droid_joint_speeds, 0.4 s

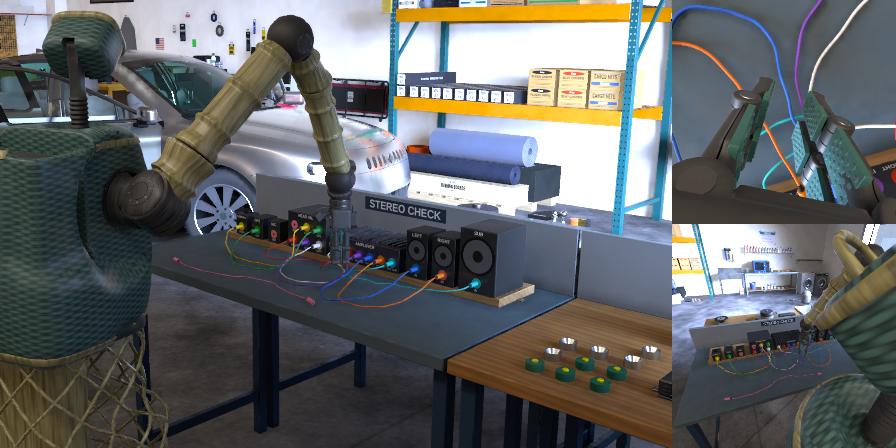R joints 144 17 -3 112 -24 -32 59, 674 -357 92, 0 0 -100, 78 63 -1, 30. Torso joints 668. Camera -1292 -1556 711, 83 51 -22, 53 -85 1

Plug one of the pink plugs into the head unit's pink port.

[0.09, -0.14, -0.17, 0.27, 0.26, 0.23, 0.51, 0.74, 0.001]
